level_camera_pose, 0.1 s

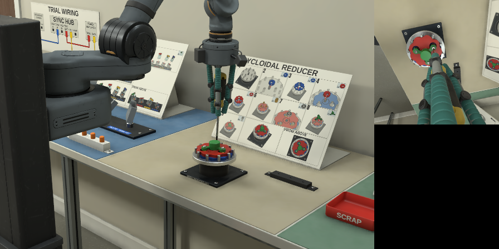R 94 469 1520, 1 100 0, 19 0 98, 26. Base. Camera 655, 0 32 95, 100 -1 0
R524617630501600500519500598026 B500500500

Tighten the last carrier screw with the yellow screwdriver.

R524618630501600500523500597000
